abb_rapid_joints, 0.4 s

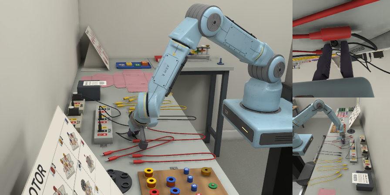R joints -24 57 -4 95 137 -51 -30, 617 97 17, 25 -56 -79, 92 39 1, 18. Torso joints 530. Base. Camera 711 1104 511, -14 -93 -33, -99 14 2
MoveAbsJ [-24.4,56.5,-3.7,94.8,136.8,-50.6,-30.0], vmax, fine, tool0;
g_MoveTo 17.8;
Set_torso [529.8];
Set_base [0.0,0.0,0.0];

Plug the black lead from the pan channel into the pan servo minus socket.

MoveAbsJ [-24.6,56.6,-3.6,94.8,136.9,-50.7,-29.7], vmax, fine, tool0;
g_MoveTo 0.0;
Set_base [0.0,0.1,0.0];
